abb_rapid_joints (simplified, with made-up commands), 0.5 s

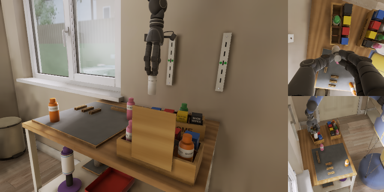R joints 120 29 -126 95 -71 27 -40, 812 -209 244, -7 -1 -100, -98 -19 7, 10, tips 0 -16 177, 15 16 178, -15 18 178. Torso joints 633. Base. Camera 178 -525 300, 85 48 -24, 50 -87 4
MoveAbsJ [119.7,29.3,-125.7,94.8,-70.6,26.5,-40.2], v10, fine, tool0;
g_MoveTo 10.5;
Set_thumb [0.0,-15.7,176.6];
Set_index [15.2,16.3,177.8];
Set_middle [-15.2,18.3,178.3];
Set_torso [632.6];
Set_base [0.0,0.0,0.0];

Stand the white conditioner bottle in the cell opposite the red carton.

MoveAbsJ [119.8,33.5,-128.4,91.4,-72.3,26.2,-48.6], v200, fine, tool0;
g_MoveTo 0.0;
Set_thumb [0.0,-6.4,172.7];
Set_index [15.2,9.2,175.1];
Set_middle [-15.2,9.5,175.2];
